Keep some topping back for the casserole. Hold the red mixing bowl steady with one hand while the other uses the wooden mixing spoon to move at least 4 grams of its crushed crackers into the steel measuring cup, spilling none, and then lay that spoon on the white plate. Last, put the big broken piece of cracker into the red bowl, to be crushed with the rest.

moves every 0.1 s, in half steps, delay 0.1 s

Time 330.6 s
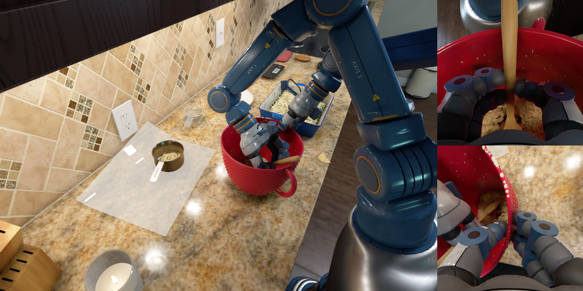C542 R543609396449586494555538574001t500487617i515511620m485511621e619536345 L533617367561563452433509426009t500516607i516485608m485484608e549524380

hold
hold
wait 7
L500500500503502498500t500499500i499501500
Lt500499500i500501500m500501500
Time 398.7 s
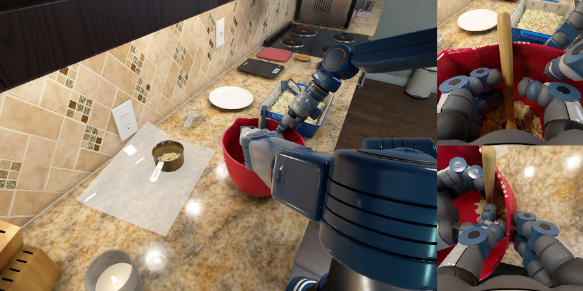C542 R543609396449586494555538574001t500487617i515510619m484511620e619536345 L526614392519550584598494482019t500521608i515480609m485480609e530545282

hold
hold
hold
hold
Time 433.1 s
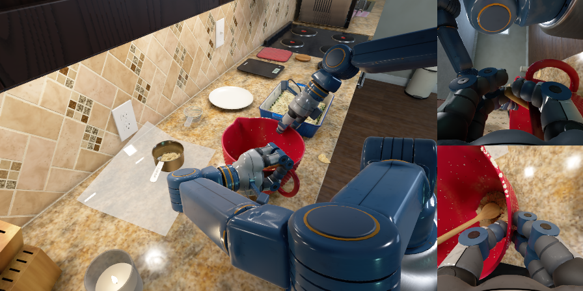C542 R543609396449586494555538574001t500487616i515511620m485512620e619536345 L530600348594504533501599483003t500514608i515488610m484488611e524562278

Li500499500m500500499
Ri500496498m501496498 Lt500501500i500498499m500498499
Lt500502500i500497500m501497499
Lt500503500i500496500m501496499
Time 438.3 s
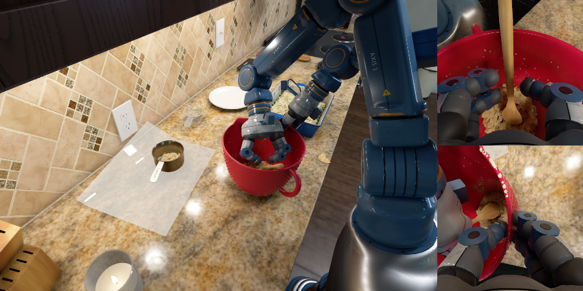C542 R543609396449586494555538574001t500487616i515511620m485512620e619536345 L526613367511566425402497483024t500524608i515477609m485477610e564519381

Rm500496499
hold
hold
hold
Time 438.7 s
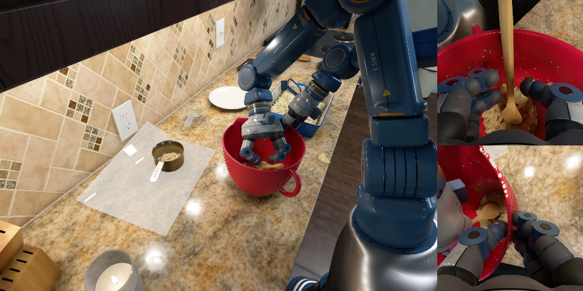C542 R543609396449586494555538574001t500487616i515511620m485512621e619536345 L526613367511566426402497483024t500524608i515477609m485477610e564519381

hold
hold
hold
hold
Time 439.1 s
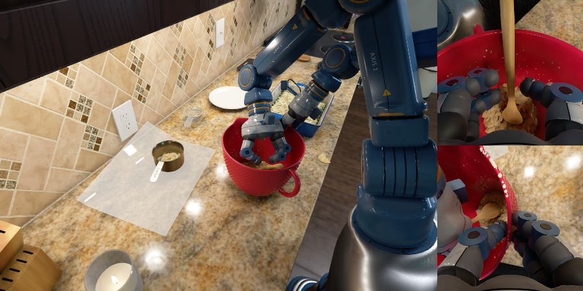C542 R543609396449586494555538574001t500487616i515511620m485511621e619536345 L526613367511566426402497483024t500524608i515477609m485477610e564519381

hold
hold
hold
hold
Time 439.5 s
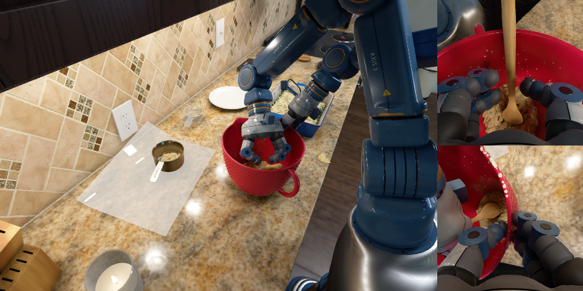C542 R543609396449586494555538574001t500487616i515511620m485511620e619536345 L526613367511566426402497483024t500524608i515477609m485477610e564519381

hold
hold
hold
hold
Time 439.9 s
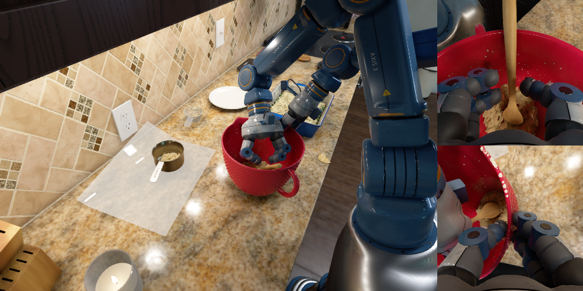C542 R543609396449586494555538574001t500487616i515511620m485511620e619536345 L526613367511566426402497483024t500524608i515477609m485477610e564519381

hold
hold
hold
hold
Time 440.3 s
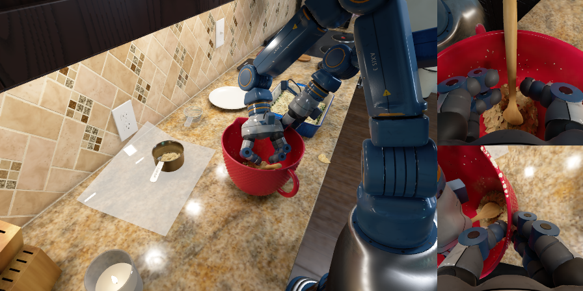C542 R543609396449586494555538574001t500487616i515511620m485511620e619536345 L526613367511566426402497483024t500524608i515477609m485477610e564519381

hold
hold
hold
hold
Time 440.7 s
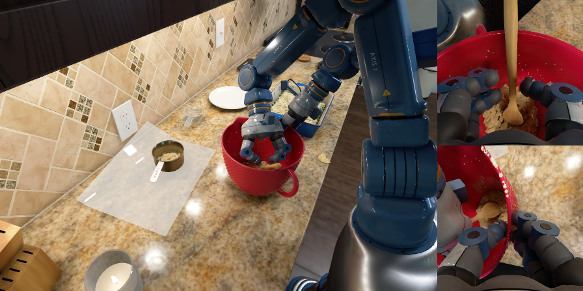C542 R543609396449586494555538574001t500487616i515511620m485511620e619536345 L526613367511566426402497483024t500524608i515477609m485477610e564519381

hold
hold
hold
hold
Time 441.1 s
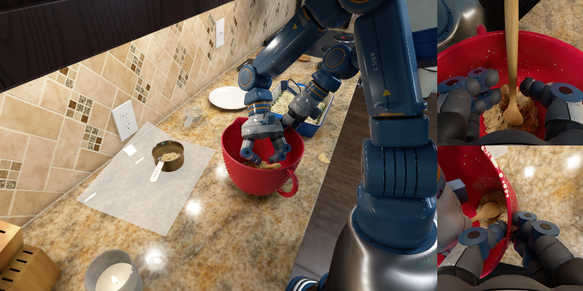C542 R543609396449586494555538574001t500487616i515511620m485511620e619536345 L526613367511566426402497483024t500524608i515477609m485477610e564519381

hold
hold
hold
hold
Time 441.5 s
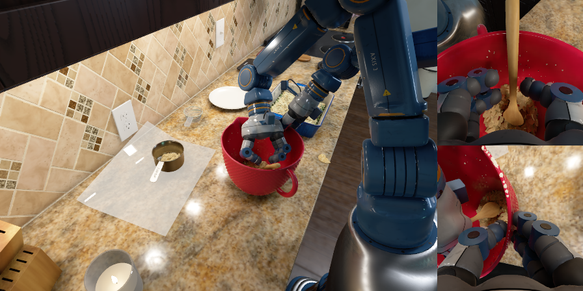C542 R543609396449586494555538574001t500487616i515511620m485511620e619536345 L526613367511566426402497483024t500524608i515477609m485477610e564519381

hold
hold
hold
hold
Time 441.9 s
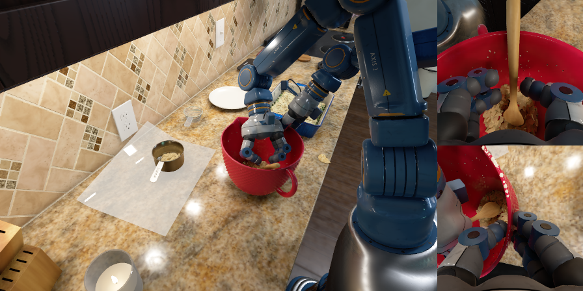C542 R543609396449586494555538574001t500487616i515511620m485511620e619536345 L526613367511566426402497483024t500524608i515477609m485477610e564519381

hold
hold
hold
Rm501497498
